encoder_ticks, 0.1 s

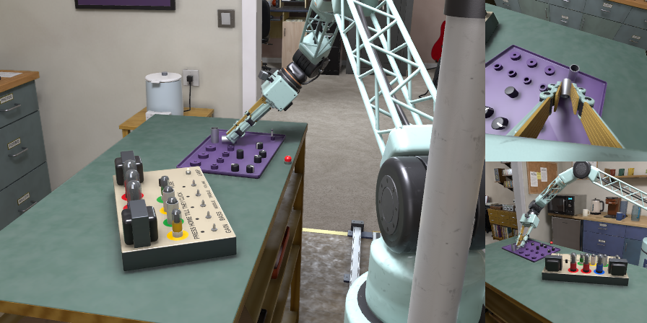R joints 55 59 71 54 62 -120, 790 -663 37, 60 39 -70, 55 -84 0, 25. Torso joints 101. Base. Camera -98 750 595, 48 -80 -37, -86 -52 -1
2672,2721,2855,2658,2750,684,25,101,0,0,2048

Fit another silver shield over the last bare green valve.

2669,2710,2857,2646,2746,707,0,101,0,0,2048
